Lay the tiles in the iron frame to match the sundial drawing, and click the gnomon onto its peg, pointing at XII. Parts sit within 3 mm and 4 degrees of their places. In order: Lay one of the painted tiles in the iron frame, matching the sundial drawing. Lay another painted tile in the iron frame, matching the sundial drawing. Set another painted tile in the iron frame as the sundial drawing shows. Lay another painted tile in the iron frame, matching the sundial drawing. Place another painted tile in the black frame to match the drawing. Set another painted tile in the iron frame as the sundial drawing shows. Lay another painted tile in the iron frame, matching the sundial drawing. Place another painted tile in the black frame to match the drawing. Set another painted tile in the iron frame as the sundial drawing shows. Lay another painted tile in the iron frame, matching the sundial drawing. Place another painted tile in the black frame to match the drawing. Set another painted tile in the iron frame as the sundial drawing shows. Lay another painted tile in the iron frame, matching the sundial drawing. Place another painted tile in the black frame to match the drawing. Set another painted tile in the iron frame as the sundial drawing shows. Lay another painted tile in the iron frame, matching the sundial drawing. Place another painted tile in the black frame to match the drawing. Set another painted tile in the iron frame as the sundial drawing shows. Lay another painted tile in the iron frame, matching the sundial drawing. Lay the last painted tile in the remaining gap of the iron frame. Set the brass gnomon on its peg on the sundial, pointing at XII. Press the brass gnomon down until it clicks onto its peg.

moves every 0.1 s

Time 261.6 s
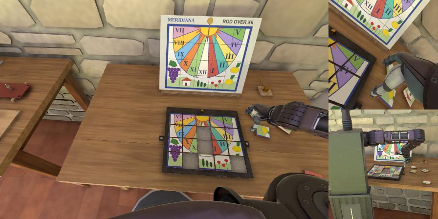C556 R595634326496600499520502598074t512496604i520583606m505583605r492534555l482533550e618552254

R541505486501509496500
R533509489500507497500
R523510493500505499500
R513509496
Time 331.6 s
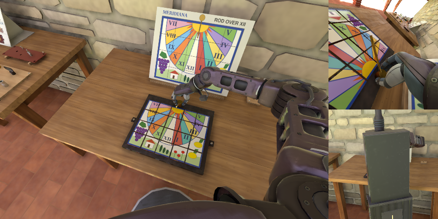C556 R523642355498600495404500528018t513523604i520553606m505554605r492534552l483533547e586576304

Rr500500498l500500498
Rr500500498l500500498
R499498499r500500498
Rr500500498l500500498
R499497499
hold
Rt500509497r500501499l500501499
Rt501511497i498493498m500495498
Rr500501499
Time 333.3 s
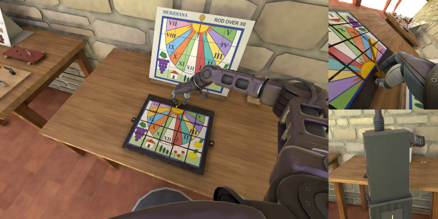C556 R523639355498600495404500528024t513520604i520556606m505557605r492535547l482535543e586576304

R499465498t500486500i500519499m500515500
R498453497t500490500i500514499m500511500r500499505l501498505e510476500
R497446494i500506500r500499503l500499503e511472499
R495444486i500499500l500500503
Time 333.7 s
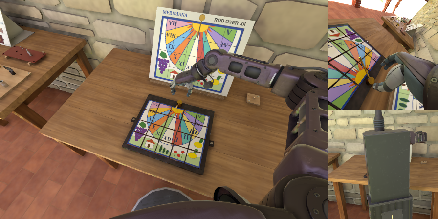C556 R522621354498600496404500528049t512509604i520572605m505569605r492534551l482533547e590567304

R492446478r500500502l500500502
R489455471
R489466469
R491480474r500500502l500500501
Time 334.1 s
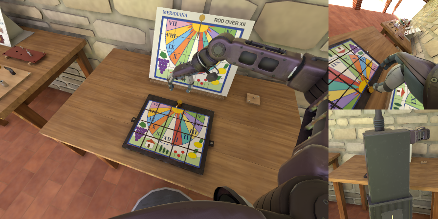C556 R519605344499600496404500528048t512509604i520570605m505569605r492534553l482533549e594560302

R494489483
R496496492
Rr500500501l501500501
hold
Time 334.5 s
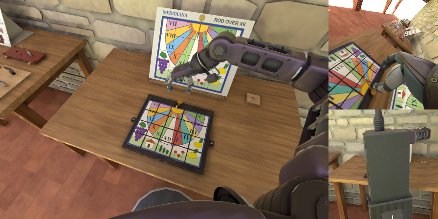C556 R518603341498600495404500528048t512509604i520570605m505569605r492534555l482533550e595559301

hold
hold
hold
hold
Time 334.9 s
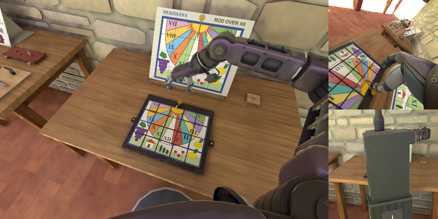C556 R518603341498600495404500528048t512509604i520570605m505569605r492534555l482533550e595559301

hold
hold
hold
hold
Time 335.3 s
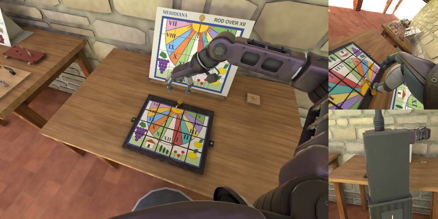C556 R518603341498600495404500528048t512509604i520570605m505569605r492534555l482533550e595559301

done
